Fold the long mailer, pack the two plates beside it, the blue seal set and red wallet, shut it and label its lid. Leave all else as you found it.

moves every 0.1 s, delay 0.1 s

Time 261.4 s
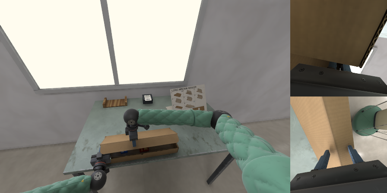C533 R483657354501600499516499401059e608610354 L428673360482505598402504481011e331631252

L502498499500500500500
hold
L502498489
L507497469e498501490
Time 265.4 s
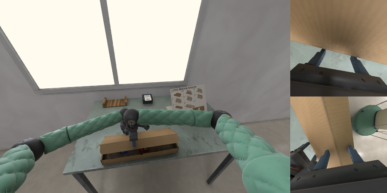C533 R483657353500600499516499401059e608610353 L470687392510600501402510484079e365620314

hold
hold
hold
L501499499
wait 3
R501504499508500501497
R501508499516500502494
R501511498520500503500
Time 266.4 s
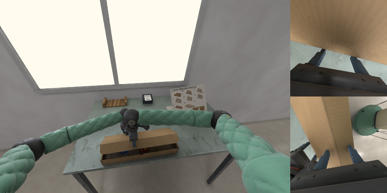C533 R483657353500600503516503401059e608610352 L470687392510600501402510484079e365620314

R501511498520500503500e504503497
R501511498520500503497e503504497 L501499499
R501510499520500503494
R500512499521500503500
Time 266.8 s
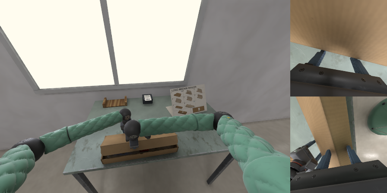C533 R483661352495596529515530406051e610611352 L470687392510599502402510484079e365620315

R500512500521500503497
R500511500521500503500
R500510501520500503497
R500510502521500503500
